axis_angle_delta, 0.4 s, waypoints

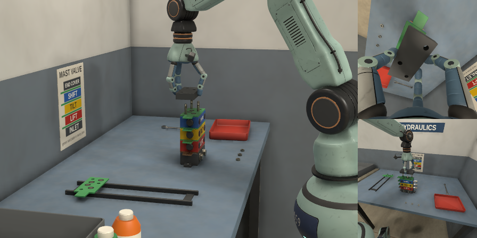R 280 -404 223, 0 0 -100, 92 -40 0, 49, tips 0 -52 147, 18 13 144, -18 13 144. Base. Camera 583 1232 505, -17 -96 -22, -98 17 0

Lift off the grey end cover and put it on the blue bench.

position: 8.3 -3.5 -1.1; rotation: -0.04 0.93 0.37 0.1; gripper: 3.4; thumb: 0.0 3.2 -0.7; index: -0.4 -2.1 -0.7; middle: 0.2 -1.9 -0.6
base: 0.0 0.0 0.0
